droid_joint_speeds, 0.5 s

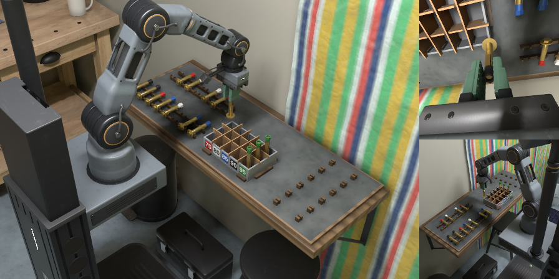R joints 7 21 105 0 55 -6, 493 -54 177, -2 0 -100, 1 100 0, 15. Torso joints 541. Base. Camera -535 -1077 1216, 51 56 -65, 74 -67 1

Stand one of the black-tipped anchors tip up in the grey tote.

[0.48, 0.10, -0.17, -0.02, 0.08, -0.46, 0.90, 0.000, 0.000, 0.000, 0.000]
